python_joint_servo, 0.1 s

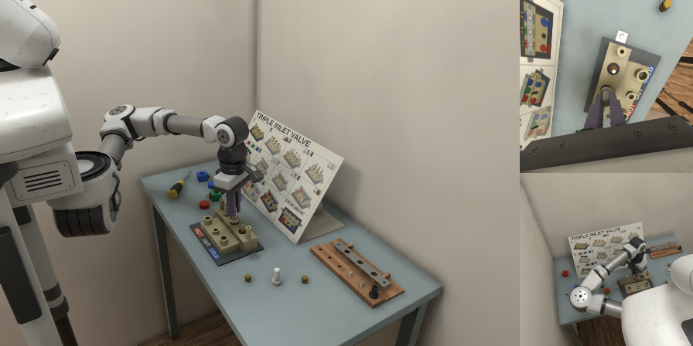R joints -68 98 76 131 75 96 -4, 591 11 83, 0 0 -100, -87 -50 0, 12. Torso joints 545. Base. Camera 208 -750 646, 46 75 -47, 86 -51 1
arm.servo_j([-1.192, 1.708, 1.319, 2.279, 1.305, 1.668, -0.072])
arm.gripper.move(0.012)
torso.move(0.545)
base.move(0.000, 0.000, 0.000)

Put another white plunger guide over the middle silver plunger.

arm.servo_j([-1.192, 1.704, 1.329, 2.283, 1.314, 1.663, -0.073])
arm.gripper.move(0.007)
